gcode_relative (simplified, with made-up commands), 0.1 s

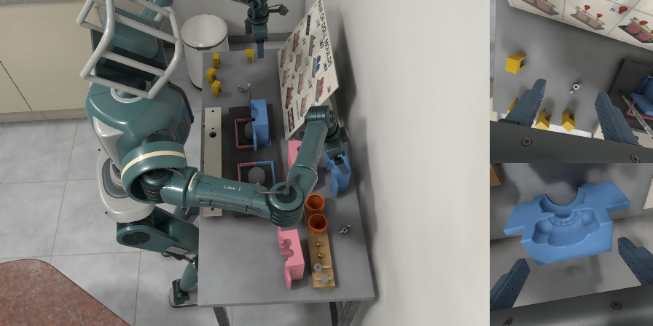R 571 -143 133, 37 -5 -93, 14 99 0, 110. L 443 317 182, 0 0 -100, -16 -99 0, 62. Base. Camera 149 -899 1378, 9 54 -84, 97 -24 -5

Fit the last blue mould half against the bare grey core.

T1 G91 G1 X-0.5 Y0.2 Z-11.5
